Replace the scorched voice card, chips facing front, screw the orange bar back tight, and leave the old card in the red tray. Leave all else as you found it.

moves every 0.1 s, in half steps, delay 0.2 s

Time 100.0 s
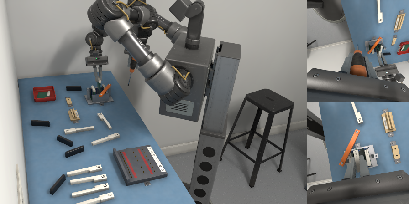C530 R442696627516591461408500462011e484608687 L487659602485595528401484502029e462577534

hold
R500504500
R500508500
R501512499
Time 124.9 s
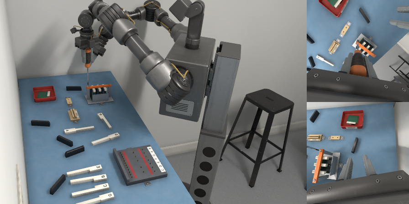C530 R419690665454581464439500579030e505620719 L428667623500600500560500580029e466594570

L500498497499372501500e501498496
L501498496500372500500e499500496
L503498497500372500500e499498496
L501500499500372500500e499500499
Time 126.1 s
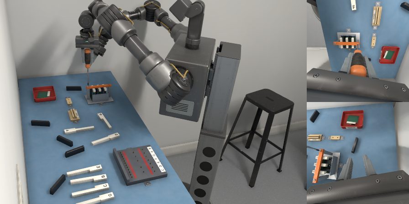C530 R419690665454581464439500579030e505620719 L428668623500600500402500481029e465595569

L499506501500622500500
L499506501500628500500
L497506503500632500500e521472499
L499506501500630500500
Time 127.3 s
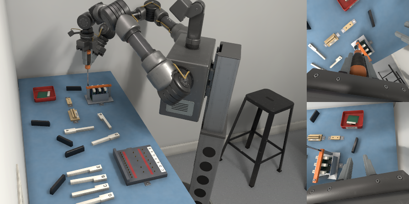C530 R419690665453581464439500579030e505620719 L428669623500600500554500584029e469589569

L501506501501630499500e494502497
L500506500501632499500e494504497
L500506500500630497500e497502497
L501506501500630497500e499500496
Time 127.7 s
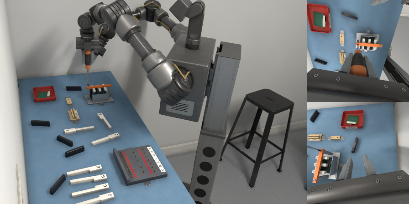C530 R419690665454581464439500579030e505620719 L428669623499600500599501513029e469589569

L503506500500630500500e496500499
L503506500500632500500
L501506499500632497500
L501506499500624497500
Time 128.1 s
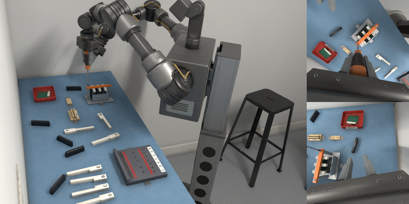C530 R419690665454581464439500579030e505620719 L429669623499600500574501433029e469589569

L501506499499582499500e506494500
L501506499499538499500
L500506500
hold
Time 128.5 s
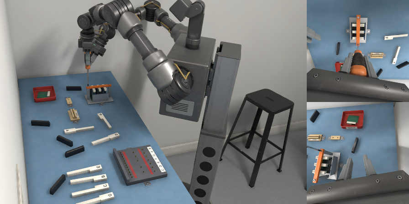C530 R419690665454581464439500579030e505620719 L429669623499600500516500401029e471586568

hold
L501494499
L501486499500492500500
L500484500500452500500
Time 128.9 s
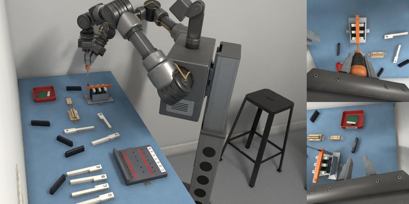C530 R419690665454581464439500579030e505620719 L429669623500600500514500401029e471586569

L501490501500408500500
L500498500500380500500
L499500501500374500500
L499500501500374500500
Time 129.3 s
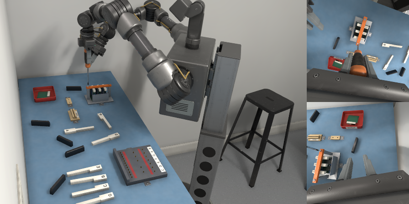C530 R419690665454581464439500579030e505620719 L429667623500600500552500415029e471587569

L499500501500374500500
L500500500500372500500
L499500499500372500500e489520506
L499500499500374500500e497508503
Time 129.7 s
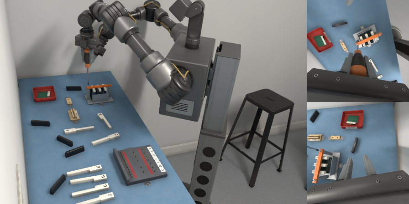C530 R419690665454581464439500579030e505620719 L428667623500600500599500485029e467591570

L499500499499374501500e501502501
L501498499499372501500e501502501
L501498499500372500500e500498497
L500500497500372500500e499500496
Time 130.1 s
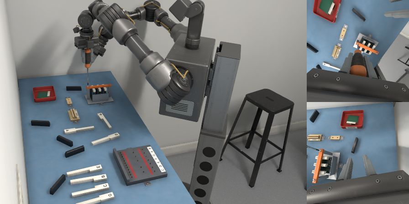C530 R419690665454581464439500579030e505620719 L428667623500600500576500565029e466594570

L497500497500372500500e500498497
L500498497500372500500e499498499
L501498499500372500500e499500499
L501498499500374500500e499500499
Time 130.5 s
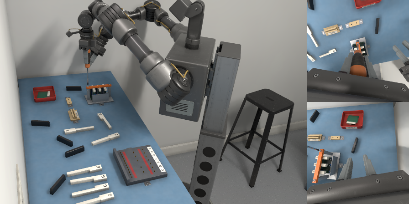C530 R419690665454581464439500579030e505620719 L428667623500600500499500600029e466594570

L501500499500372500500e500500497
L501500499500372500500e500498497
L503500497500372500500e500498497
L501498499500372500500e499498499
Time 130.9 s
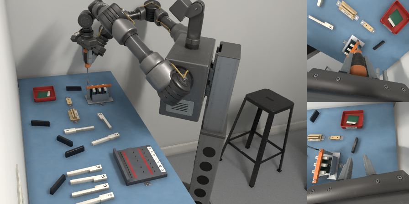C530 R419690665454581464439500579030e505620719 L428667623500600500423500564029e465594570

L501500499500380500500
L501510499500420500500
L501520499500474500500
L500518500500542500500
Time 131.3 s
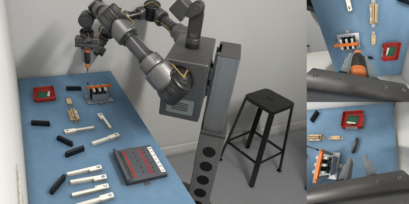C530 R419690665454581464439500579030e505620719 L428667622500600500401500486029e465594569

L499508499500592500500
L499506501500622500500
L499506501500630500500
L499506501497632500500
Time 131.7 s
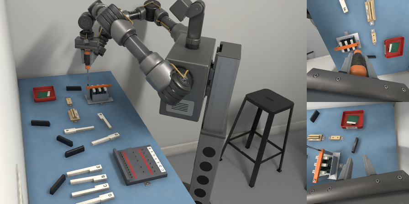C530 R419690665453581464439500579030e505620719 L428669622500600501402500518029e464595568

L499506501499630501500
L499506501500630500500
L499506501500630500500e507494501
L500506503500632500500e501504504
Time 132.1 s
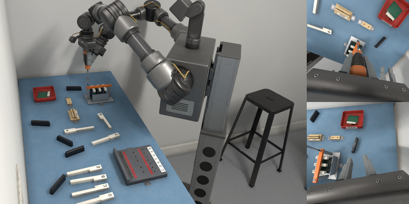C530 R419690665454581464439500579030e505620719 L428669623500600500451500587029e467590568

L500506503500630500500e500504503
L501506501500630500500e497502500
L501506501500630500500e496502499
L501506501500630500500
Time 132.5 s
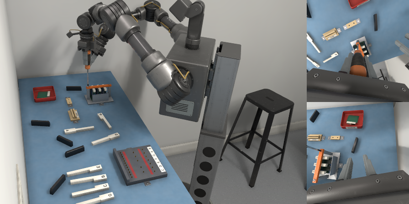C530 R419690665454581464439500579030e505620719 L428669623500600500535500594029e469589569

L500506500501630499500e499500499
L500506500501630499500e494504497
L501506501500632500500e494506500
L501506501500632500500e497502500
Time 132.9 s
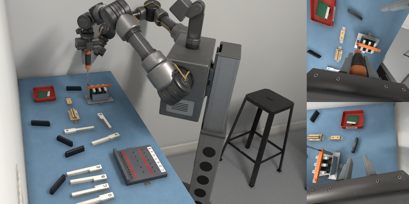C530 R419690665454581464439500579030e505620719 L428669623500600500594500534029e469589569

L503506500500630500500e497500497
L501506499500630497500e497500494
L501506499500630497500e500498497
L501506499500630497500
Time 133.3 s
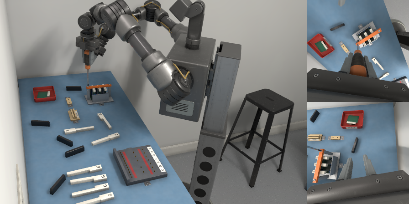C530 R419690665453581464439500579030e505620719 L429669623499600500587501450029e469589569

L501506499499622499500
L501506499500582500500
L501506499500538500500
L500506500499510499500
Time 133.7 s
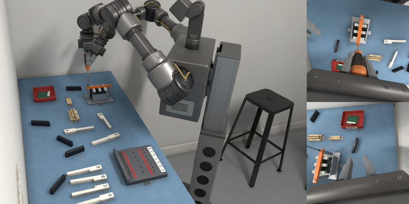C530 R419690665454581464439500579030e505620719 L429669623500600500522500403029e470587568

hold
hold
hold
L501494499
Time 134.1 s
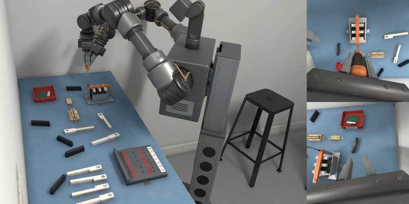C530 R419690665454581464439500579030e505620719 L429669623500600500514500401029e471586568

L501486499500494500500
L500484500500452500500
L500490500500406500500
L500498500500380500500
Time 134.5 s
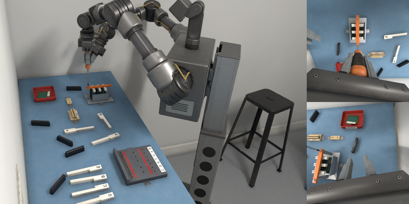C530 R419690665454581464439500579030e505620719 L429668623500600500518500402029e472586568

L499500501500374500500
L499502501500372500500
L499500501500374500500
L500498500500374500500
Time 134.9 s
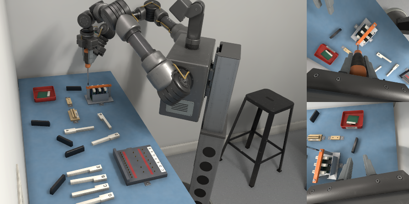C530 R419690665454581464439500579030e505620719 L428667623500600500583500445029e469589569

L500498500500374500500
L499500499500374500500e493512504
L499502499500372500500e499502501
L499500499499372501500e501496499
